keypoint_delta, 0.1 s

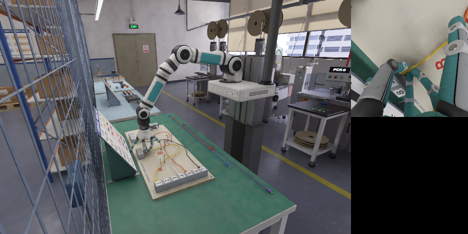R -207 605 1021, 0 100 0, 52 0 -86, 8, tips 0 -12 145, 107 -35 134, 6 10 145, -8 11 146, -96 -31 141. Base. Camera 1443, -1 36 93, 100 4 0

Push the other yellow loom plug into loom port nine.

R498499499501500496496500503t500525481i494502505m487481484r514481483l502501501 B500500500
